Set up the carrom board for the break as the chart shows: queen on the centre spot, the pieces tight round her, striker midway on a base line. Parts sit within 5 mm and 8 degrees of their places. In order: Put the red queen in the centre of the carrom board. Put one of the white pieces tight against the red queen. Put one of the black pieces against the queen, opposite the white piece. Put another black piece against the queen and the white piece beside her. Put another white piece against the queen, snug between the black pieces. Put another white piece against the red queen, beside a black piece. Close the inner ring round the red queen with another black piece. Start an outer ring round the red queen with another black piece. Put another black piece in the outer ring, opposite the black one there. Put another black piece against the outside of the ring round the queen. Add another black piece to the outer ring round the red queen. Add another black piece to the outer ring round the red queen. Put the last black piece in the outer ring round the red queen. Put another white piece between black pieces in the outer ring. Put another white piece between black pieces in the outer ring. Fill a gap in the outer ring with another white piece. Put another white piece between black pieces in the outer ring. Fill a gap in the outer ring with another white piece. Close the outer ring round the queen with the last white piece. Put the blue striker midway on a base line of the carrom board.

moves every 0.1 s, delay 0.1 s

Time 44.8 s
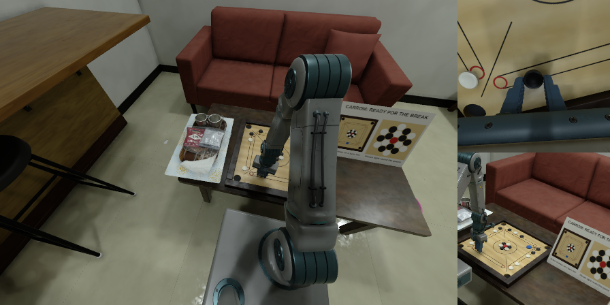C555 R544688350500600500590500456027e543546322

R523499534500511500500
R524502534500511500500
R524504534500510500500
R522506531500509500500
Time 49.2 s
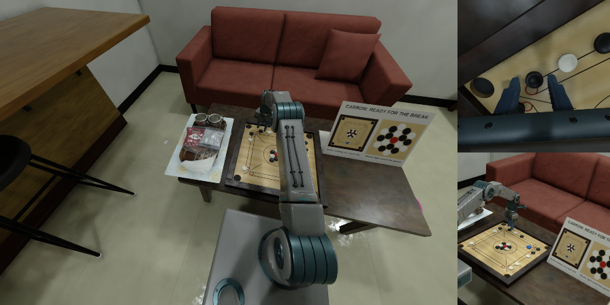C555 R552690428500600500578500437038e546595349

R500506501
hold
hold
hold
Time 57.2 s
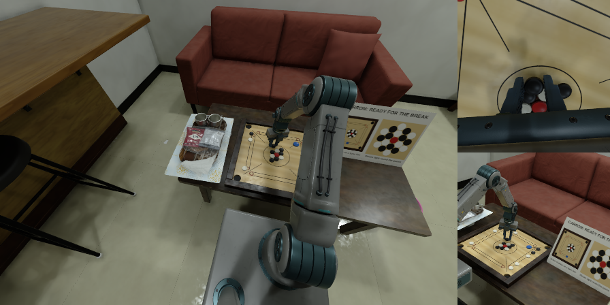C555 R564689395500600500598500519027e561565336

R500506500
R500511499
R501510498
R501505497
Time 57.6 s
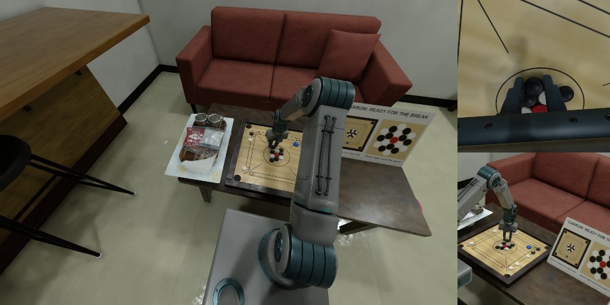C555 R564692395500600500598500520027e561567337

R501502498
R501501499500500500511
hold
hold
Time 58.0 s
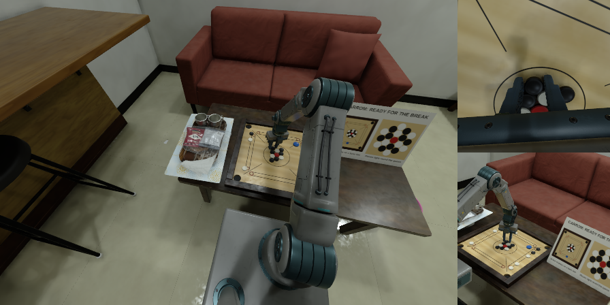C555 R565692394500600500598500519038e562567337

hold
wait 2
R496490510
R491481520500499500500
R480482527500493500500
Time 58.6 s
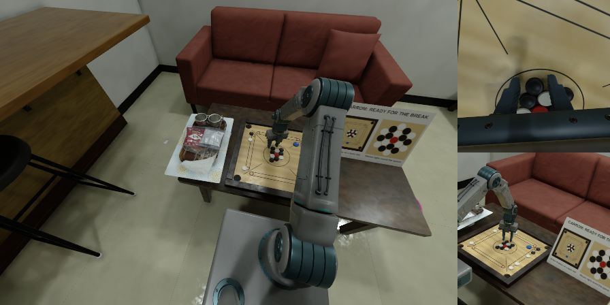C555 R563689398500600500598500520038e560567337

R472492528500486500500
R466499529500483500500
R466500529500483500500
R466501528500483500500
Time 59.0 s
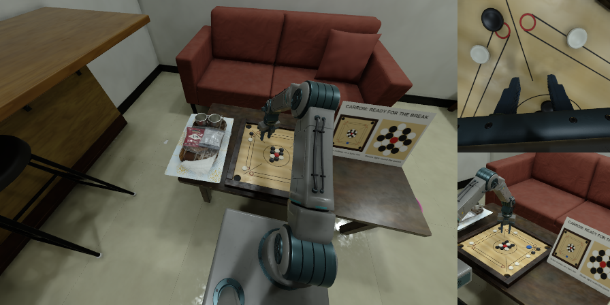C555 R551687410500600500591500540038e555573341

R466503528500482500500
R466505529501482500500
R468506527501484500500
R480504517500490500500
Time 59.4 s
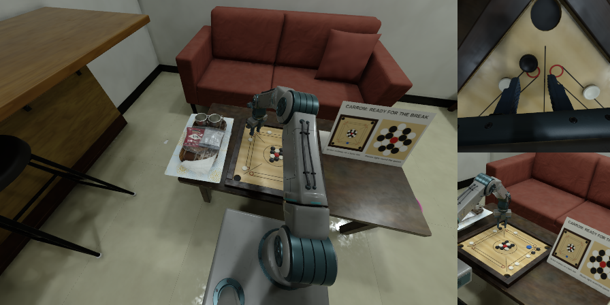C555 R537688421500600500579500562038e548585347

R492501507500496500500
hold
hold
hold
hold
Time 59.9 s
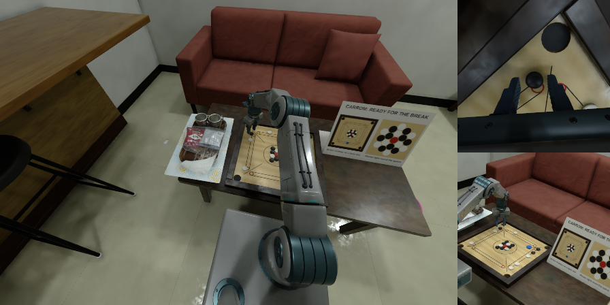C555 R535688423500600500576500564038e547587347

R501500500
hold
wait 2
R500508500
R500515500
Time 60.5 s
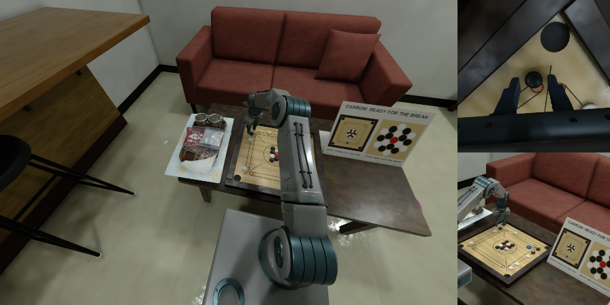C555 R535689423500600500577500564038e547588348

R500514500
R500505500
R500501500
hold
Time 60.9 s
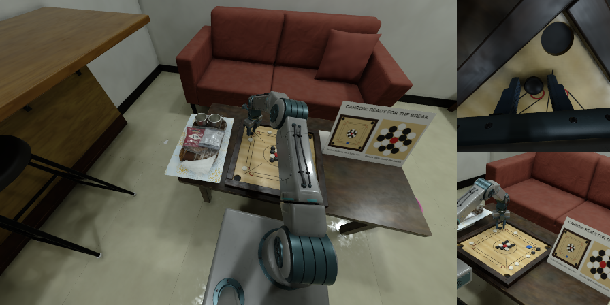C555 R535693423500600500577500564038e547590348

R500500500500500500486
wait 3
R500500500500500500495
hold
hold
R506488489
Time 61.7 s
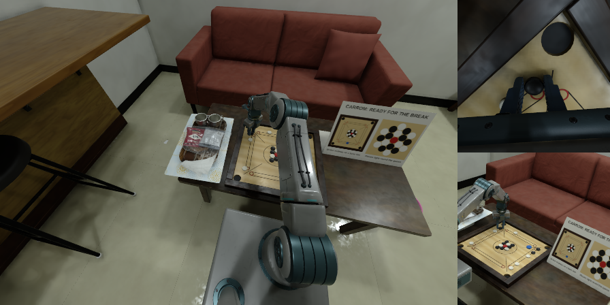C555 R535693423500600500577500564027e547590348

R512478477500499500500
R518479467500492500500
R518492462500485501500
R520498460500482501500
